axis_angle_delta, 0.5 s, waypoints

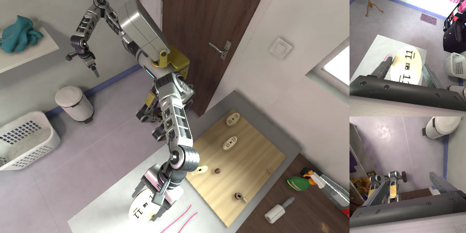R 327 -332 962, 0 0 -100, 0 -100 0, 110. L 513 518 1244, 70 7 -71, 9 -100 -1, 79. Base. Camera 477 542 1827, -35 -30 -89, -75 66 8

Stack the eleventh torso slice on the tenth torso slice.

right position: 0.0 0.0 0.0
left position: 0.4 -0.1 -1.2; rotation: -0.06 -0.17 -0.98 3.5; gripper: 7.6
base: 0.0 0.0 0.0
